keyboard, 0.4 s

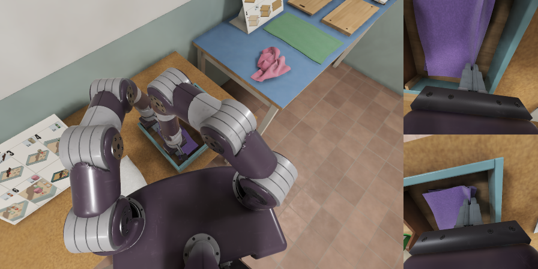R -116 841 320, 0 100 0, -73 0 -68, 4. L -235 840 450, 1 100 1, -73 1 -68, 4. Base. Camera 879, 0 90 44, 100 0 0

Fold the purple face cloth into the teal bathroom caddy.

R> a1 f1 s2 z28 L> a1 f1 s1 q1 z28
